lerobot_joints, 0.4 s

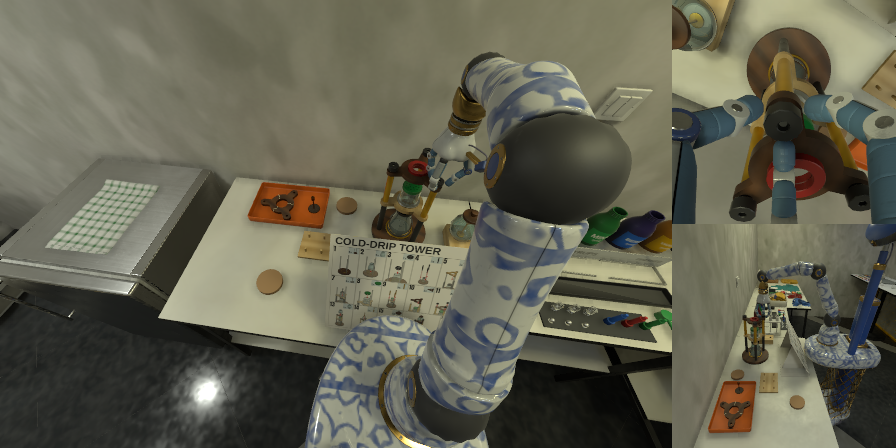R joints -1 20 -7 86 3 75 -95, 528 -35 319, 0 0 -100, 2 100 0, 35, tips 0 -26 146, 22 13 146, -22 13 147. Torso joints 578. Base. Head 8 53. Camera 13 162 774, 59 8 -80, 14 -99 0
{"j1.pos": -1.3, "j2.pos": 19.9, "j3.pos": -7.3, "j4.pos": 85.8, "j5.pos": 2.6, "j6.pos": 74.6, "j7.pos": -95.2, "grip.pos": 25, "thumb_x.pos": 0.0, "thumb_y.pos": -25.5, "thumb_z.pos": 146.4, "index_x.pos": 22.0, "index_y.pos": 12.7, "index_z.pos": 146.2, "middle_x.pos": -22.0, "middle_y.pos": 12.8, "middle_z.pos": 146.6, "t1.pos": 578.0, "forward.pos": 0.0, "left.pos": 0.0, "turn_left.pos": 0.0, "pan.pos": 8.0, "tilt.pos": 53.1}

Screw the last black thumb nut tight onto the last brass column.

{"j1.pos": 5.1, "j2.pos": 19.8, "j3.pos": 1.3, "j4.pos": 85.7, "j5.pos": -0.6, "j6.pos": 74.6, "j7.pos": -142.1, "grip.pos": 18, "thumb_x.pos": 0.0, "thumb_y.pos": -21.5, "thumb_z.pos": 146.4, "index_x.pos": 18.0, "index_y.pos": 10.6, "index_z.pos": 146.2, "middle_x.pos": -18.0, "middle_y.pos": 9.8, "middle_z.pos": 146.6, "t1.pos": 578.0, "forward.pos": 0.0, "left.pos": -0.1, "turn_left.pos": 0.0, "pan.pos": 8.0, "tilt.pos": 53.1}
